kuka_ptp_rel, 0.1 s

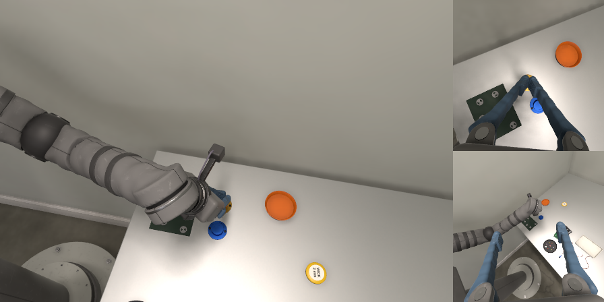R joints 70 48 -33 139 -126 103 6, 420 -88 420, 45 62 -65, 75 -66 -10, 124. L joints 38 0 -29 77 123 128 -156, 654 161 38, 34 37 -87, 74 -67 0, 0. Camera 660 -134 685, 0 55 -83, 100 4 2

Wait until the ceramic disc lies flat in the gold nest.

L: PTP_REL {A1 0.38, A2 0.15, A3 -0.32, A4 0.49, A5 -0.49, A6 1.34, A7 -0.77}
